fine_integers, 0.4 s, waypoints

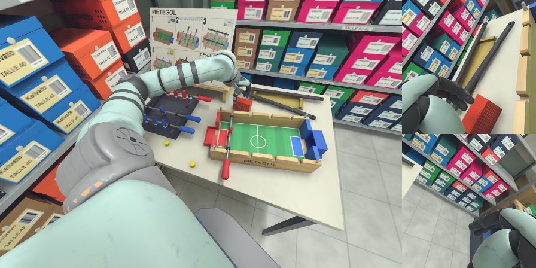R 502 -214 327, 0 0 -100, 100 0 0, 81, tips 13 -10 103, 18 89 104, 3 90 105. L 537 339 118, -1 -2 -100, -100 9 0, 50, tips 12 -8 104, 18 -71 106, 3 -71 105. Base. Head 48 49. Camera 103 59 553, 35 49 -80, 74 -67 -8
50250,-21402,32730,-22208,-22204,30,8060,1260,-1034,10330,1784,8898,10428,338,8962,10528,53704,33911,11831,21084,-23068,138,5043,1216,-777,10430,1799,-7060,10567,326,-7099,10542,0,0,0,8332,8494

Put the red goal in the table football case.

50243,-21411,32730,-22196,-22195,7,8060,1258,-1031,10331,1784,8896,10429,337,8961,10529,58078,35715,11106,24338,-19814,-13,5083,1225,-751,10429,1805,-7080,10567,330,-7115,10543,0,-5,3,8330,8494
